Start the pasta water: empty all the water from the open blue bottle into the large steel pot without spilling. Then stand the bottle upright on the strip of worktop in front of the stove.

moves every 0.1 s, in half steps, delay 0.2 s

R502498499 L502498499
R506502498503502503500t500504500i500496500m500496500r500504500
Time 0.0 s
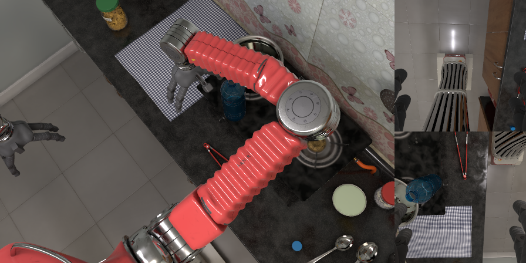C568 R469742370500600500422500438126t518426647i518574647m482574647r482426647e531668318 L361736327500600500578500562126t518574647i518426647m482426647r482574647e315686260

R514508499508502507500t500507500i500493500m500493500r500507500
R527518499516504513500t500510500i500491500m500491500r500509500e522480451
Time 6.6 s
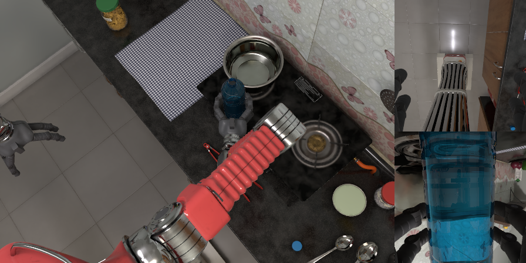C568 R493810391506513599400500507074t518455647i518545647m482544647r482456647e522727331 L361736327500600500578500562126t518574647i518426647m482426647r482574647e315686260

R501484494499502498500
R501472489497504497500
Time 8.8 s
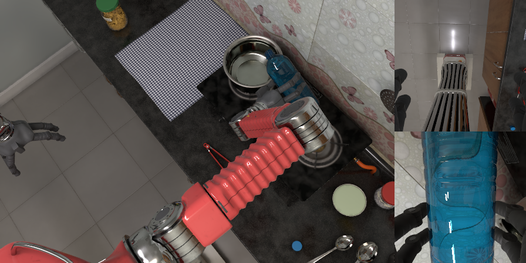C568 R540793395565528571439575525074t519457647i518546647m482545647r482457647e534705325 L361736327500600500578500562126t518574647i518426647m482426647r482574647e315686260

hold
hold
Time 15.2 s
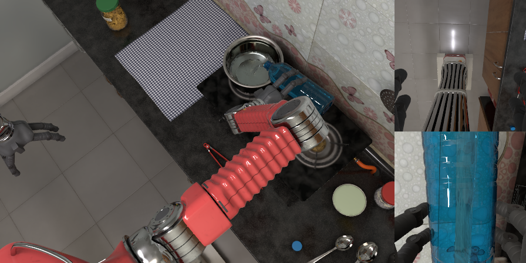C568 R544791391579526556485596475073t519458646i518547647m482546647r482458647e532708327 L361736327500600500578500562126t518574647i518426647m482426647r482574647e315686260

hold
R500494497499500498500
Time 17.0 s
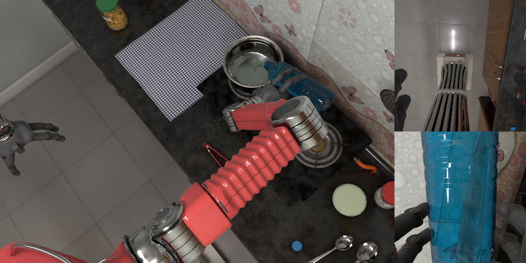C568 R544789392581524554493595468073t519458646i518547647m482546647r482458647e531708327 L361736327500600500578500562126t518574647i518426647m482426647r482574647e315686260

R499494498496500498500
hold
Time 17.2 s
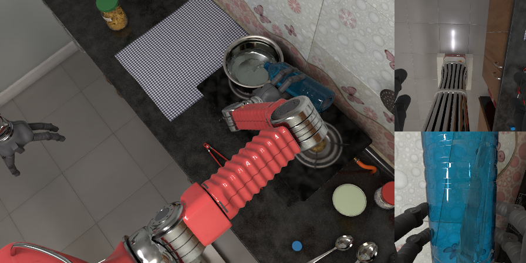C568 R544789392581524553494594467073t519458646i518547647m482546647r482458647e531709327 L361736327500600500578500562126t518574647i518426647m482426647r482574647e315686260

R500494500497500497500
R500494500497500497500
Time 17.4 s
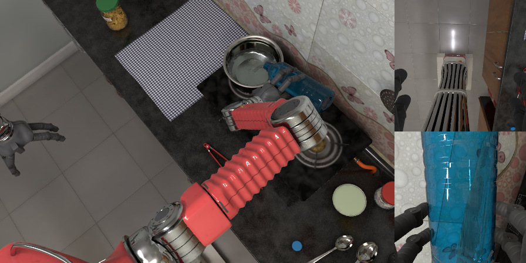C568 R544789392581524553495594466073t519458646i518547647m482546647r482458647e531708327 L361736327500600500578500562126t518574647i518426647m482426647r482574647e315686260

R499494498497500497500
R499492498497500497500
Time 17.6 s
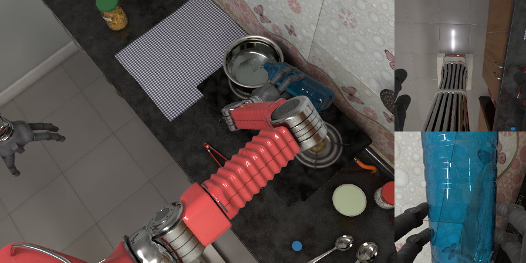C568 R544789392582523553496593465073t519458646i518547647m482546647r482458647e531709327 L361736327500600500578500562126t518574647i518426647m482426647r482574647e315686260

R500492500497500497500
R500492500496500495500
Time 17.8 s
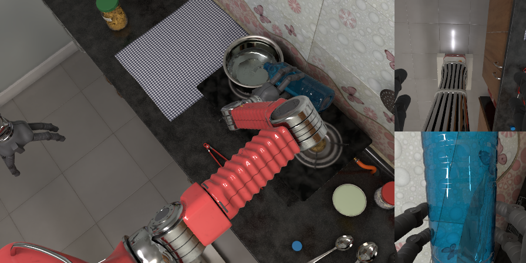C568 R543788392582523553497593464073t519458646i518547647m482546647r482458647e531709327 L361736327500600500578500562126t518574647i518426647m482426647r482574647e315686260

R498492501495500497500
R496492501495500497500
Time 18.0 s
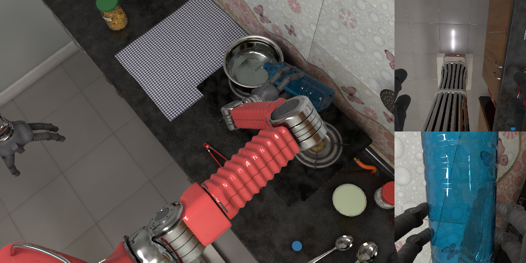C568 R543788392582523552498593462073t519458646i518547647m482546647r482458647e531709327 L361736327500600500578500562126t518574647i518426647m482426647r482574647e315686260

R497492500495500494500
R497492503495500494500
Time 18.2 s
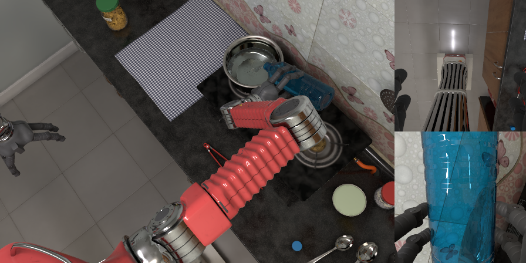C568 R543787393583523552500592460073t519458646i518547647m482546647r482458647e531709327 L361736327500600500578500562126t518574647i518426647m482426647r482574647e315686260

R497492503493500495500
R497492503492500493500
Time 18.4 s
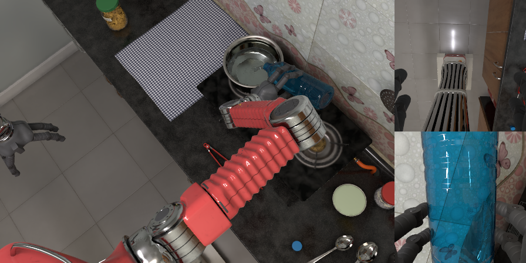C568 R543787393583522551502591458073t519458646i518547647m482546647r482458647e531709328 L361736327500600500578500562126t518574647i518426647m482426647r482574647e315686260

R495492504491500492500
R494490505490500490500
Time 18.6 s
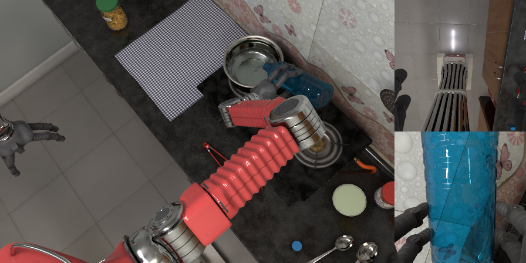C568 R542786393584521551504590456073t519457646i518547647m482546647r482458647e531709328 L361736327500600500578500562126t518574647i518426647m482426647r482574647e315686260

R492488506487500487500
R490480510485500484500
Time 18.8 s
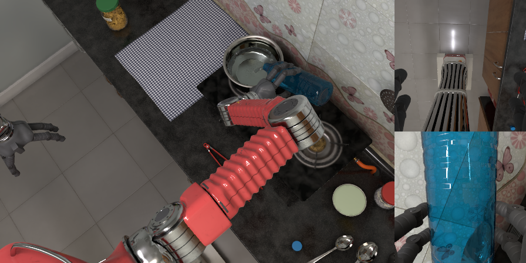C568 R542785394584520550507588452073t519457646i518547647m482546647r482458647e530710328 L361736327500600500578500562126t518574647i518426647m482426647r482574647e315686260

R486474514479502481500
R483470517477502478500
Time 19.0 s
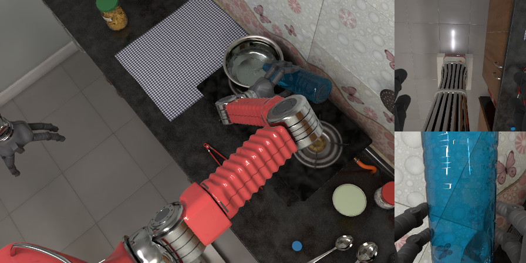C568 R541784395585519549511584448073t519457646i518546647m482545647r482458647e530711329 L361736327500600500578500562126t518574647i518426647m482426647r482574647e315686260

R481472518477500478500
R482474519478500479500
